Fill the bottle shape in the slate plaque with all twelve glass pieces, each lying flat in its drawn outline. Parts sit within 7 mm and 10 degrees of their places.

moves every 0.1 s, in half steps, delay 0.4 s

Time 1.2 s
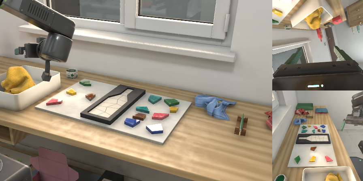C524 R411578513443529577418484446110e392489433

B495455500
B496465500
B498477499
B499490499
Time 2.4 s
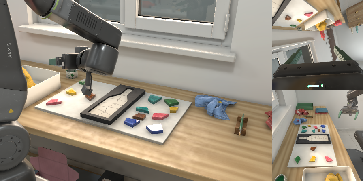C524 R445578490444529577418484446110e428489409

R544502516490490470460
R558504522486486460500
R572508528485480448468
R583514530484474440500
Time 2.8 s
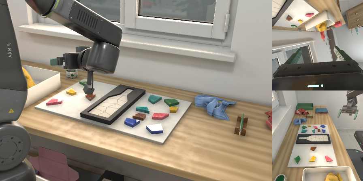C524 R446578491444532576418486445110e428489408

R587522532485470439500
R585528532488466439500
R583536530489464441500
R582542529489462441500
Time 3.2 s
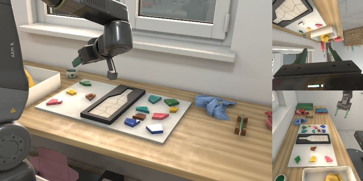C524 R460580495449557565424506435070e429490411

R580548530491460442500
R579554529492456443500
R578560528492454446500
R576566526493452448500
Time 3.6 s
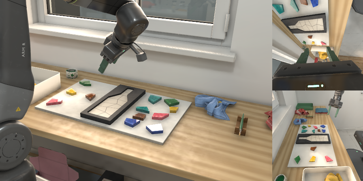C524 R478586502465582546450526417059e436492420

R576572526493452448500
R576578526493450450500
R575584525495448452500
R573588523493448453500
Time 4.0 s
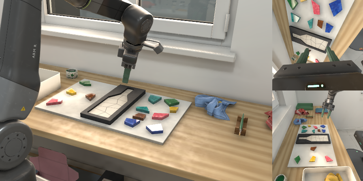C524 R496598508488594533492532406059e442496432

R566588522495450458500
R558584519496454462500
R549572513497462469500
R538558510497470475500
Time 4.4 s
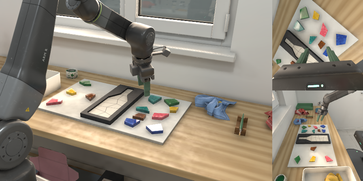C524 R512615514511595528537522410059e450502445

R527542504497480483500
R516526502499486490500
R506512500
R501504499500498497500
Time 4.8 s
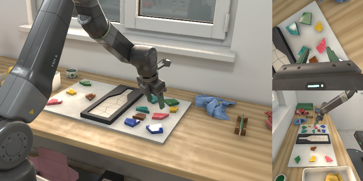C524 R524631518526592530567506426059e458511456

R499500499
hold
R499500499
R499508496
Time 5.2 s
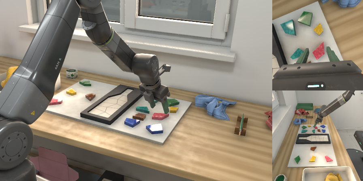C524 R528636519529590531573500432059e461516460

R499518496
R499520496
R499516499
R499510499
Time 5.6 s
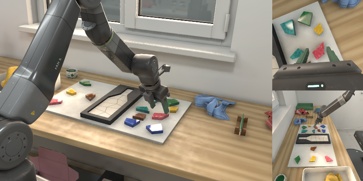C524 R528636519530590531573500432059e461516460

R499506499
hold
hold
R499498499501502501460
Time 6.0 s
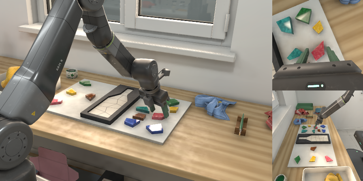C524 R528640518529590531573500432059e463517461

R499498499501500501460
R500498500500500500460
hold
R497498500500500500460
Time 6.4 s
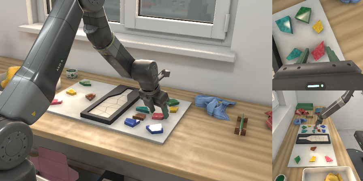C524 R528641518529590531573500432059e463518462

R499498499500500500490
R499498499500500500490
R499498499500500500490
hold
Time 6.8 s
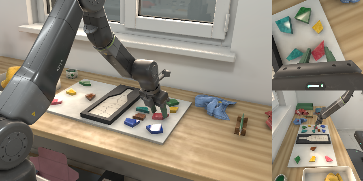C524 R528641518529590531573500432046e463518462

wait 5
R497496497
hold
hold
hold
R497482500
R493464501
R484454504
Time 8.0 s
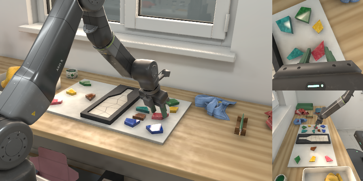C524 R527641518529590531573500432046e463518461

R474456508500502500500
R459466512500504500500
R442476518500504500500
R425486523501506499500
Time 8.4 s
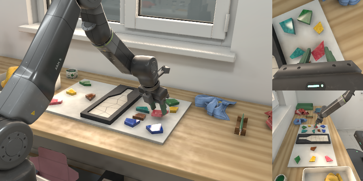C524 R527636518529590531573500432046e462516460

R416490529501506499500
R411496529500506500500
R411498529500506500500
R411498529500506500500
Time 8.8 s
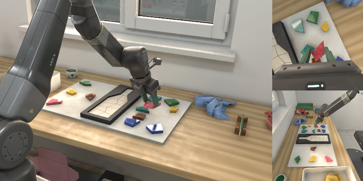C524 R517630522530590530571500430046e455511458

R411498529501506501500
R411500529501508501500
R413502529500508500500
R425508523500506500500
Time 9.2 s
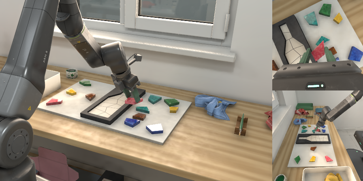C524 R498629529532590529568499426046e445509460

R442512518
R463514511501502501500
R477512505
R490508501
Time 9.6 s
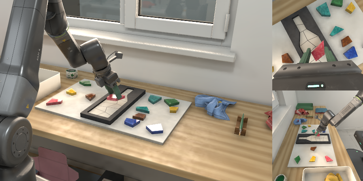C524 R480630536534590527563499423046e435509463

R496502499
hold
hold
hold
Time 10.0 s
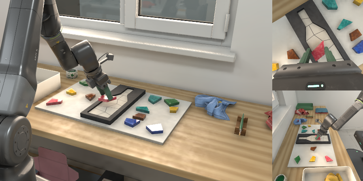C524 R473633538534590527562500422046e431511466

R501498499
hold
R504498499
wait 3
R500502497
R500508497
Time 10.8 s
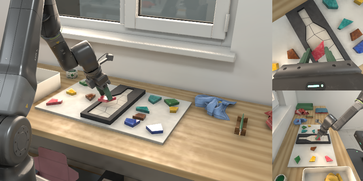C524 R473633538534590527562500422046e431511466

R500512497
R500512497
R499510499
R499510499
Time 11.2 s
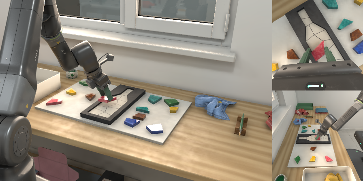C524 R473633538534590527562500422046e431511467

R499508499
R499506499500502500510
R499502499500502500508
R499500499500500500500
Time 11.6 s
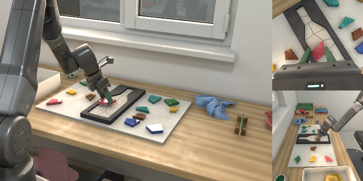C524 R473636538534590527562500422046e431513468

hold
hold
hold
hold
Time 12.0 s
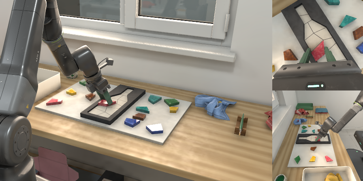C524 R473638538534590527562500421046e431514469

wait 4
R499498499
hold
hold
hold
R501490499500498500500
R506480497500496500507
R513474496501488499500
R526476495501480499500
R541480493501464499500
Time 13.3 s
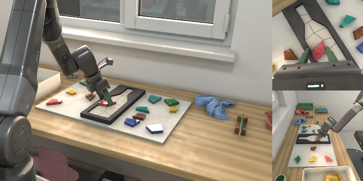C524 R472638538534590527562500421054e431513469

R554486492503452497500
R557490492506452497500
R551494492506458497500
R547498493503460497500
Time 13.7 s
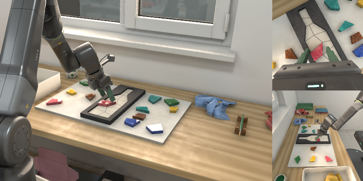C524 R475633538532590530568500427061e433511466

R545498492503458497500
R548500492503456497500
R551500492504454499500
R550500493503452500500
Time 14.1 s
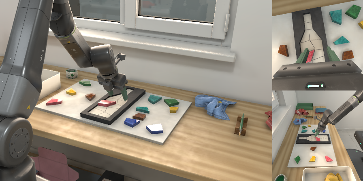C524 R486631536521588542588501453061e440509462

R551504495504452499500
R551512492506452500500
R541516493504462501500
R528518495503474500500
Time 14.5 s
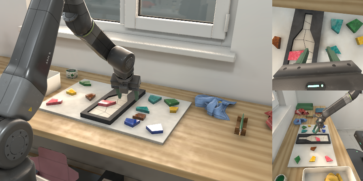C524 R497632535509587549598500483061e450511460

R511514497501486499500
hold
R499500499
hold
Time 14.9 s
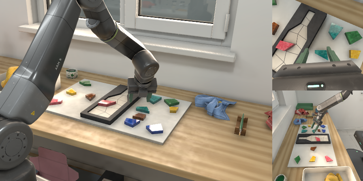C524 R508634534490585552599501517061e465518460

hold
R499504499
R499514499
R499520499
R497518500
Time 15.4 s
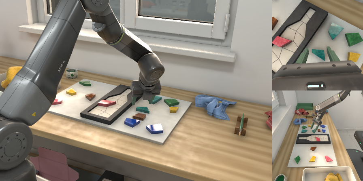C524 R509636533489585552598500521061e466518460

R497512500
R499506499
hold
R499500499
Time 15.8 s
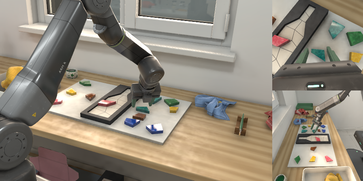C524 R509639533489585551598500521061e467520461

R499500499500500500460
R499498499500500500460
R499498499500500500460
R499498499500500500460
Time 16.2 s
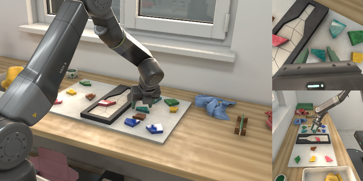C524 R509641533489585552598500521061e467521462

R499498499500500500490
R499498499500500500490
R499498499500500500490
hold
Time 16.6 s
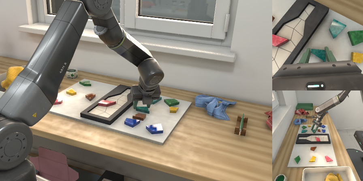C524 R509641533489585551598500521048e467521462

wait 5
R497498500
hold
hold
hold
R499482499
R497466500500504500500
R494458503500512500500
R490460507500520500500
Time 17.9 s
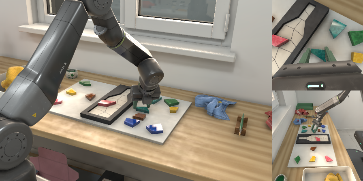C524 R509641533489585551598500521047e467521462

R484466513500532500500
R481476515500544500500
R479488518499550499500
R479494518499552499500
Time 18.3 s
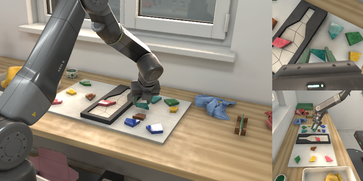C524 R508634534492585552599501515047e463516460

R479496515501550499500
R480496514501546499500
R483496514500544500500
R484498515501542501500
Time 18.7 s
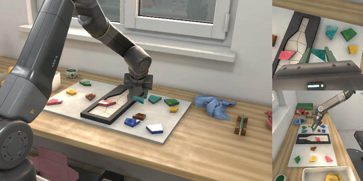C524 R505630537506585552599500488047e456513460

R483498514503542500500
R481498515501544499500
R481498515501546499500
R481498518503550500500
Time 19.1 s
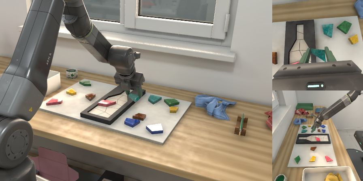C524 R501630541524586546589499455047e447513464

R476498521501560501500
R473498524500570500500
R471498525500574500500
R471498525500572500500
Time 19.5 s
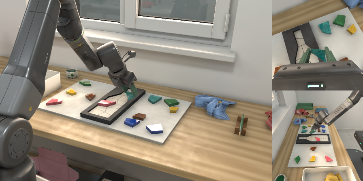C524 R498630544537585536571499429047e443514468

R471500525500572500500
R473502521500568500500
R477506517500556500500
R484510513500540500500
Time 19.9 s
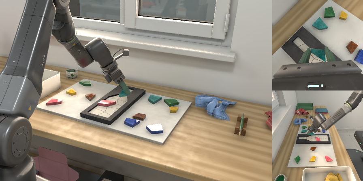C524 R492630550550585515530500405047e437520476

R490512507500526500500
R496510501500514500500
R499502499500506500500
hold
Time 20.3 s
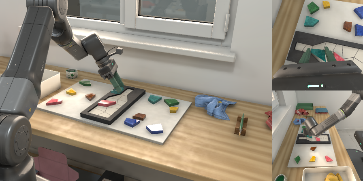C524 R487631555552585490482500402047e432531487

R501498499
hold
R501500499
R503504497
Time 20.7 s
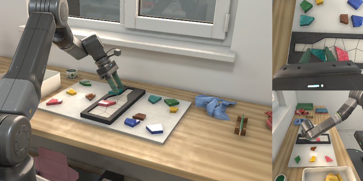C524 R485633556550585483469499405047e432536490

R503508497
R501510496
R500512497
R499512499
R497510500
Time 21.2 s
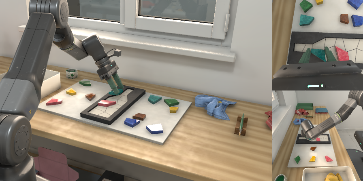C524 R486634556550585483469499405047e432537491

R497506500
R499504499503500500510
R500502497503500500508
R501500499500500500500
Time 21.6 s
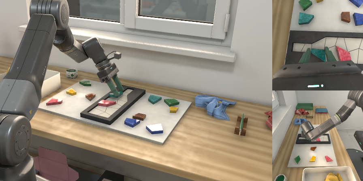C524 R485636556550585483469499405047e432538492

R500498500
hold
R500498497
hold
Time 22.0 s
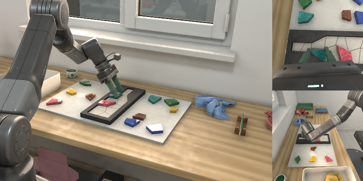C524 R485638556550585484469500405047e432538492

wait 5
R501498496
hold
hold
R501498499
hold
